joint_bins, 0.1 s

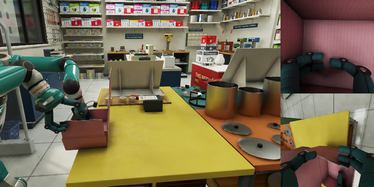R joints 84 72 -47 127 -119 88 70, 534 -202 964, 57 2 -82, -82 -2 -57, 48, tips 0 -33 129, 12 32 131, -12 31 131. L joints 106 40 -85 95 -108 80 -7, 539 42 820, 26 9 -96, 3 -100 -8, 12, tips 0 13 125, 12 -15 130, -12 -15 126. Torso joints 415. Base. Camera 714 -809 1254, 9 95 -29, 100 -10 0

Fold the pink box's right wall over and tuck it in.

128 127 128 128 128 128 128 96 128 128 128 128 128 128 128 128 128 128 128 128 128 128 128 128 34 128 128 128 128 128 128 128 128 128 128 128 128 128
